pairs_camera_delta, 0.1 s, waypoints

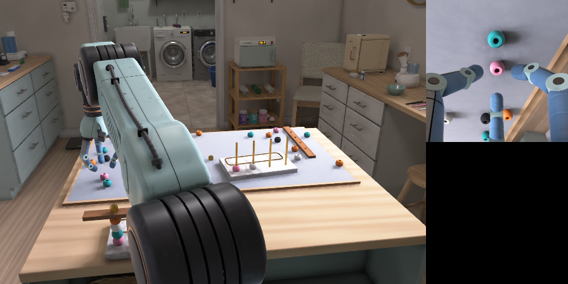R -317 60 1053, 1 92 39, -99 -4 11, 40, tips 0 -28 147, 25 14 146, -25 14 147. Base. Camera 516, -1 -92 -38

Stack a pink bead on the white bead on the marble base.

position x=+0 y=+18 z=+7 grip=+1 thumb thumb_x=+0 thumb_y=+0 thumb_z=+0 index index_x=+1 index_y=+1 index_z=+0 middle middle_x=+0 middle_y=+1 middle_z=+0 | base forward=+0 left=-1 turn_left=+0.0
